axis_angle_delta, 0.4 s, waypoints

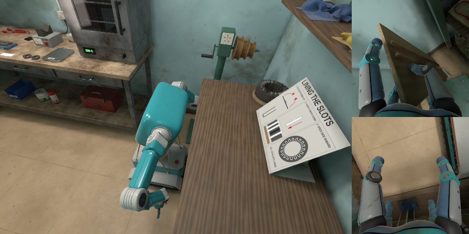R 103 -470 358, -25 1 -97, 86 45 -22, 126, tips 0 -73 123, 72 0 123, 0 72 123, -72 0 123. L 681 425 535, 78 15 -61, 12 -99 -9, 3, tips 0 5 123, 75 0 122, 0 -11 122, -88 0 115. Base. Camera 271 -837 1605, -11 70 -71, 98 19 3

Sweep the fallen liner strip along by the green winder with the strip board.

right position: 0.0 0.0 0.0; rotation: 0.20 -0.98 -0.06 0.1; thumb: 0.0 0.0 0.0; index: 0.0 0.0 0.0; middle: 0.0 0.0 0.0; ring: 0.0 0.0 0.0
left position: 0.2 -0.2 -0.7; rotation: 0.08 -0.15 0.99 3.9; gripper: 0.0; thumb: 0.0 -2.3 -1.7; index: 0.0 0.0 0.0; middle: 0.0 3.5 -3.2; ring: 0.4 0.0 0.3
base: 0.0 0.0 0.0
